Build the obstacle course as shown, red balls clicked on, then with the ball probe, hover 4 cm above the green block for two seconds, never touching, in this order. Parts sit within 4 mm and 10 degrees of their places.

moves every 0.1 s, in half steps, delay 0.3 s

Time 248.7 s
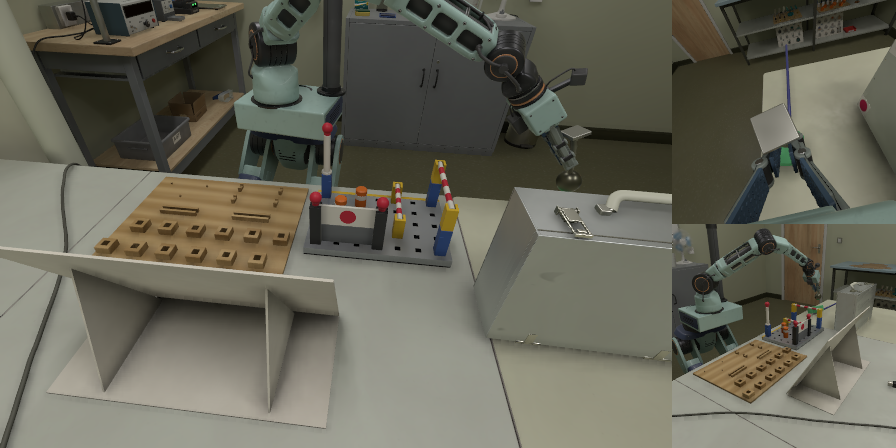C539 R626587421571571500500500400012e497504440

hold
hold
hold
hold
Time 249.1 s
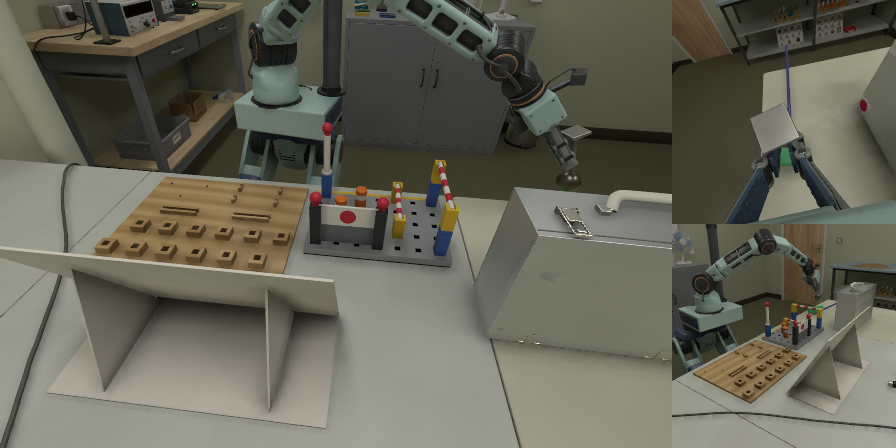C539 R626587421571571500500500400012e497504440

hold
hold
hold
hold
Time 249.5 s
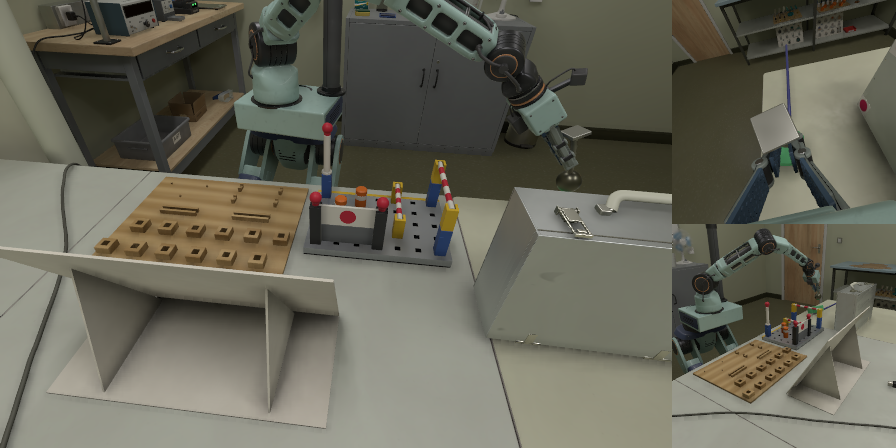C539 R626587421571571500500500400012e497504440

hold
hold
hold
hold
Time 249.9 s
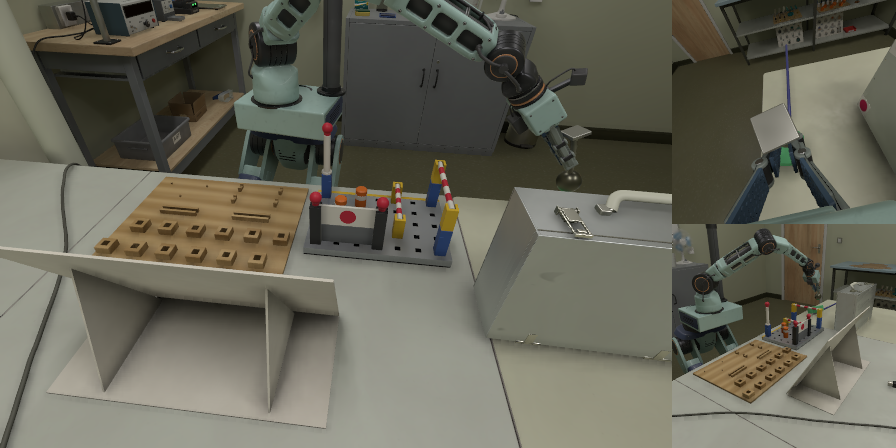C539 R626587421571571500500500400012e497504440

R498482500
R496468498
R481450493500498502500
R461444485498494506500
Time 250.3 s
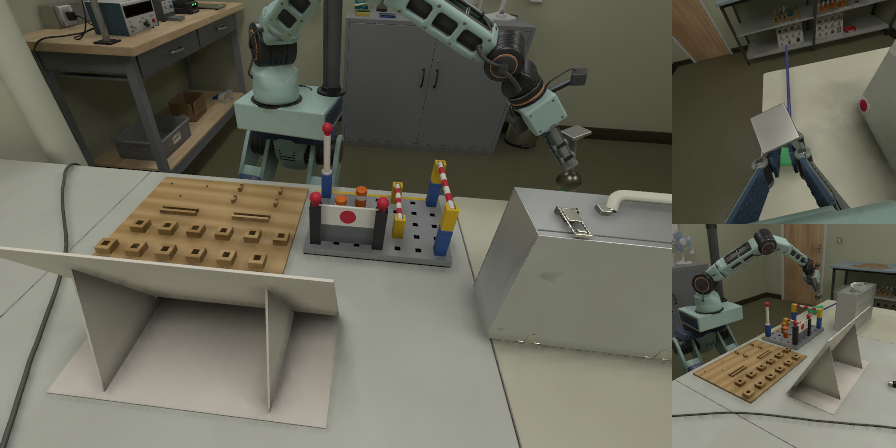C539 R626587421571571500500500400012e497504440

R430448471497492512500
R403462458497490516500e439478488
R382476450495488520500e437482484
R378488446494486524500e443486490
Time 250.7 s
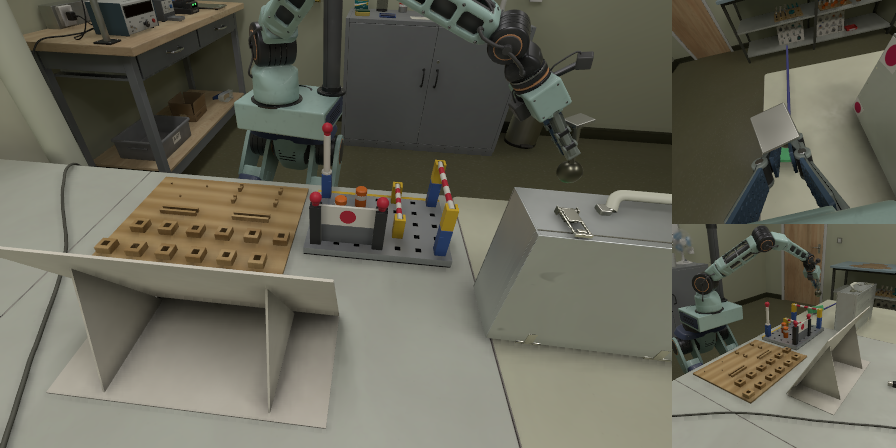C539 R622578419568573502502500400012e493501441

R378494446492484529500
R378496444492482531500
R380496438490482531500
R385500430486480531500
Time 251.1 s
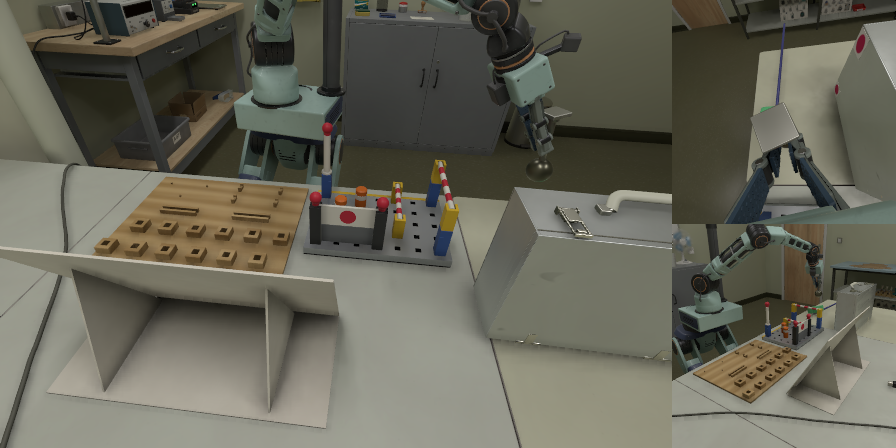C539 R599573409556583504511497401012e480496439

R390500419484480533500
R396498413484480533500
R403498406482480533500
R409498398478480532500
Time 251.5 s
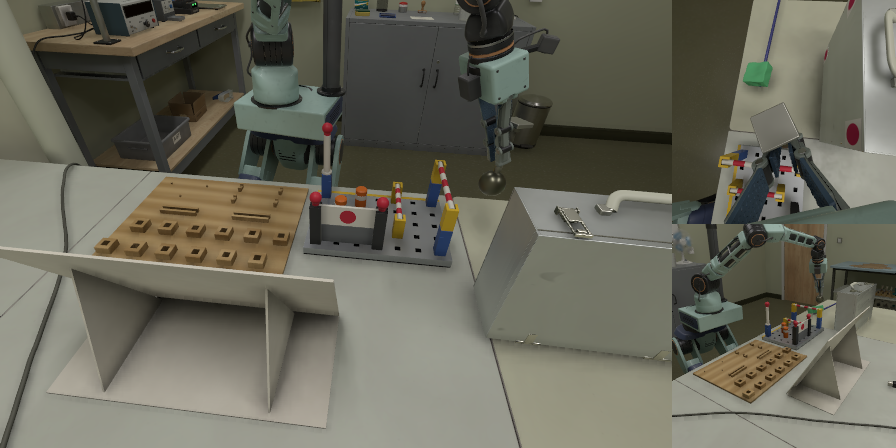C539 R577573398537593504524495403012e475495439

R419498393476480532500
R426498389476480530500
R434502382476480530500
R436510380474480528500
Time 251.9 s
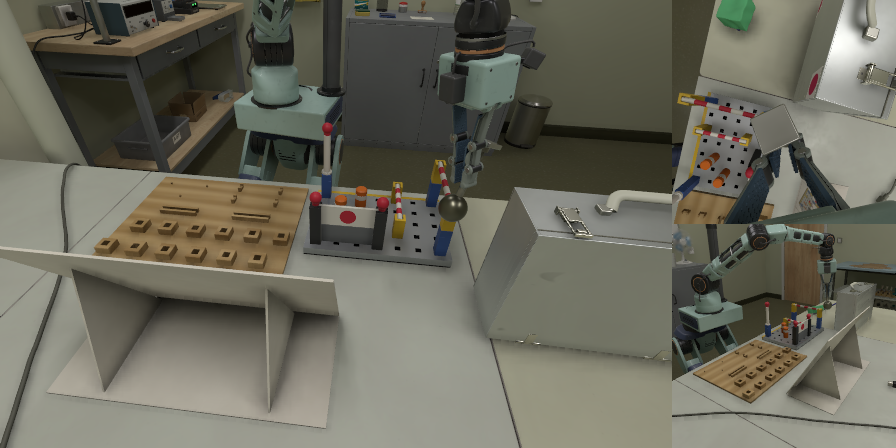C539 R553573375511599494542490410012e478499437

R442530388474482526500
R445552396474482524500
R456578411475484520500e502546474
R465596430477486518500e496540476
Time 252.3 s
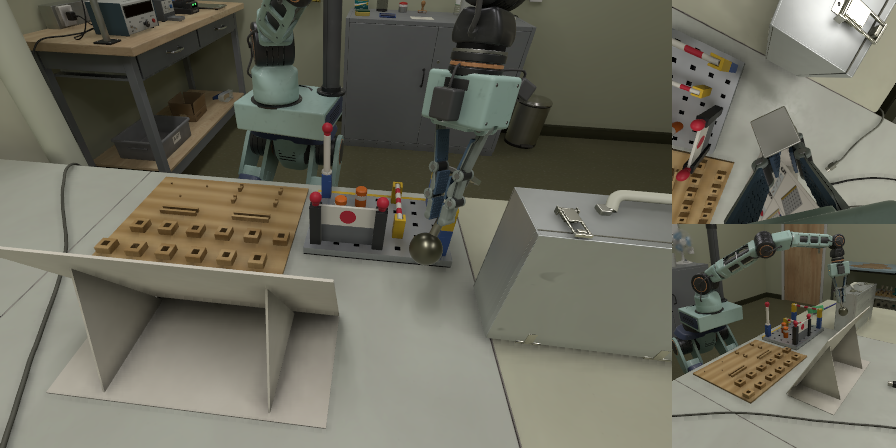C539 R539575351493597478557486419012e486508433

R477600455481486515500e499532482
R484594473483488513500e501526488
R491582487487492509500e505522490
R496566494490494507500
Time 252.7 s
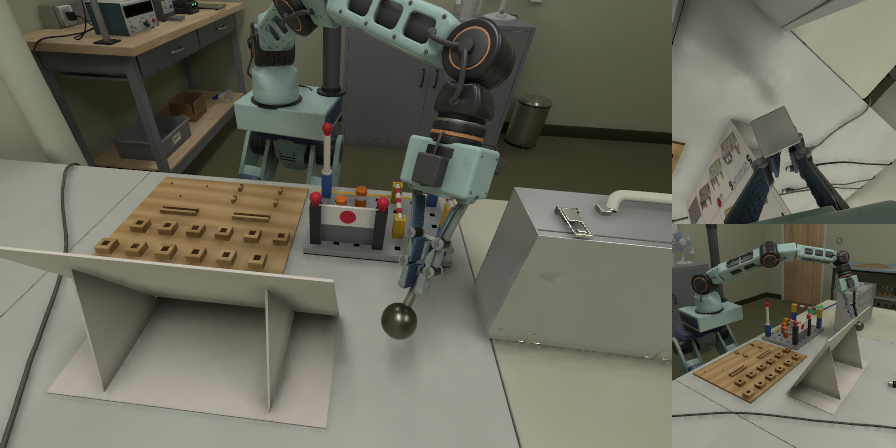C539 R529591331482590460569482429012e487518428

R498546500
R498530502496498502500
R500516502
R500508502
